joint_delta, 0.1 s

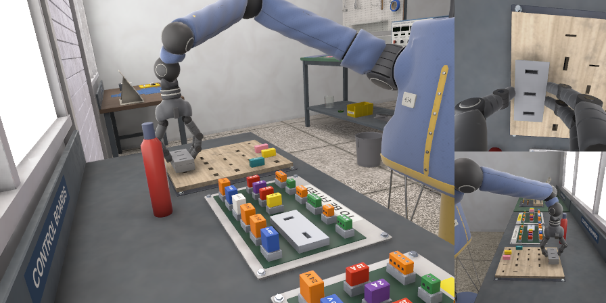R joints 127 29 -129 92 -69 31 -37, 844 -236 1006, 0 1 -100, -100 -7 0, 53, tips 0 -39 176, 15 37 178, -15 37 178. Torso joints 577. Base. Camera 932 838 1330, -21 -93 -30, -96 25 -11

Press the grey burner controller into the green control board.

R511498502494488512492485t500528491i500477494m500477494
